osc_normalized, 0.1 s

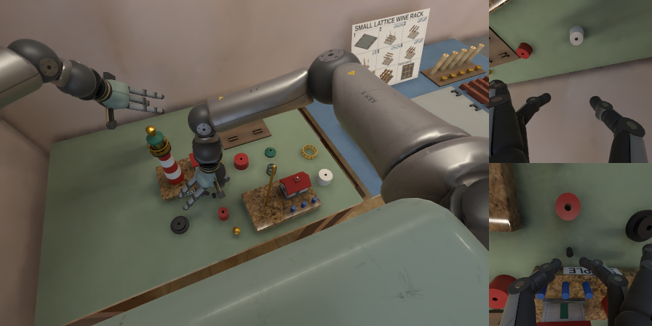R 469 -43 851, -1 6 -100, -16 98 7, 27, tips 0 -23 145, 23 103 129, 0 21 146, -23 102 129. L 763 117 1031, 51 -24 -83, 39 92 -3, 61, tips 0 40 145, 23 -98 133, 0 -39 147, -23 -95 135. Base. Head -21 57. Camera 122 -24 1537, 50 -19 -84, -36 -93 0

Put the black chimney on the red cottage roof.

[-0.001, 0.003, -0.003, 0.001, 0.000, -0.007, 0.56, 0.000, 0.000, 0.000, 0.000, 0.000, 0.000, 0.000, 0.000, 0.000, 0.000, 0.000, 0.000, 0.000, 0.000, 0.000, 0.000, 0.000, 0.000, 0.04, 0.000, 0.000, 0.000, 0.000, 0.000, 0.000, 0.000, 0.000, 0.000, 0.000, 0.000, 0.000, 0.000, 0.000, 0.000, 0.000, 0.000]
